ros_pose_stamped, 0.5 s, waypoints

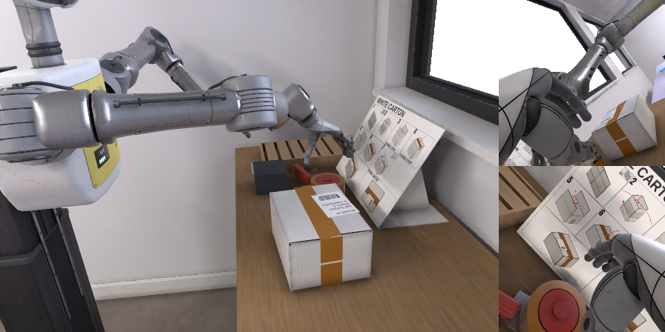R 704 232 925, 0 0 -100, 97 25 0, 104, tips 8 -21 127, 25 123 129, 6 123 129, -11 123 125. L 475 333 1013, 24 -70 -68, -25 63 -74, 26, tips 15 -29 134, 25 -72 135, 6 -72 135, -11 -72 131. Base. Camera 429 -822 1365, 3 92 -38, 99 -7 -9
right_pose: {position: {x: 0.7043, y: 0.2319, z: 0.9254}, orientation: {x: 0.613, y: 0.790, z: -0.001, w: 0.003}}
right_gripper: {position: 0.1037}
right_thumb: {thumb_x: 0.0076, thumb_y: -0.0208, thumb_z: 0.1270}
right_index: {index_x: 0.0249, index_y: 0.1232, index_z: 0.1287}
right_middle: {middle_x: 0.0061, middle_y: 0.1230, middle_z: 0.1291}
right_ring: {ring_x: -0.0111, ring_y: 0.1235, ring_z: 0.1252}
left_pose: {position: {x: 0.4754, y: 0.3334, z: 1.0128}, orientation: {x: -0.166, y: 0.900, z: -0.398, w: 0.062}}
left_gripper: {position: 0.0262}
left_thumb: {thumb_x: 0.0151, thumb_y: -0.0294, thumb_z: 0.1341}
left_index: {index_x: 0.0251, index_y: -0.0719, index_z: 0.1355}
left_middle: {middle_x: 0.0064, middle_y: -0.0716, middle_z: 0.1350}
left_ring: {ring_x: -0.0110, ring_y: -0.0723, ring_z: 0.1315}
base: {forward: 0.0000, left: 0.0000, turn_left: 0.000}

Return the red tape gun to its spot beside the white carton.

right_pose: {position: {x: 0.7046, y: 0.2354, z: 0.8345}, orientation: {x: 0.616, y: 0.788, z: 0.000, w: 0.000}}
right_thumb: {thumb_x: 0.0072, thumb_y: -0.0209, thumb_z: 0.1269}
right_index: {index_x: 0.0249, index_y: 0.1238, index_z: 0.1287}
right_middle: {middle_x: 0.0060, middle_y: 0.1238, middle_z: 0.1288}
left_pose: {position: {x: 0.4754, y: 0.3335, z: 1.0123}, orientation: {x: -0.166, y: 0.900, z: -0.398, w: 0.062}}
left_gripper: {position: 0.0268}
left_thumb: {thumb_x: 0.0153, thumb_y: -0.0289, thumb_z: 0.1339}
left_index: {index_x: 0.0251, index_y: -0.0711, index_z: 0.1355}
left_ring: {ring_x: -0.0110, ring_y: -0.0723, ring_z: 0.1314}
base: {forward: 0.0000, left: 0.0001, turn_left: 0.000}
